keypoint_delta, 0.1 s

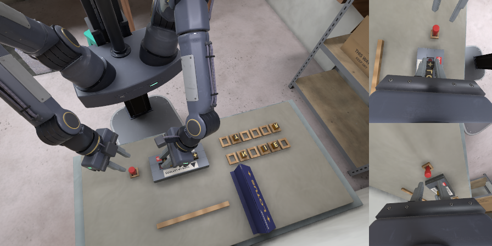R -193 611 198, 43 90 -8, 17 0 98, 36. L -69 637 211, -51 85 -16, -29 0 96, 20. Base. Camera 723, 0 88 48, 100 0 0

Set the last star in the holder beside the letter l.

R491505510497496483513496479 L500500500506501481495501519 B500500500
